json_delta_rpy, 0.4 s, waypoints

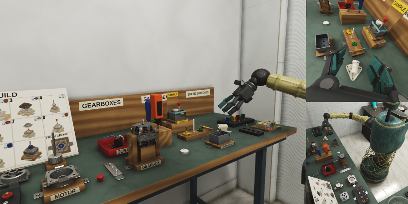R 610 -574 127, 51 54 -67, 72 -69 0, 70. Base. Camera 156 366 315, 72 -68 -14, -69 -72 -3

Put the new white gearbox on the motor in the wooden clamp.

{"arm": {"position": {"x": -13.3, "y": -30.1, "z": -61.5}, "rotation": {"roll": -0.2, "pitch": 0.4, "yaw": 4.9}}}
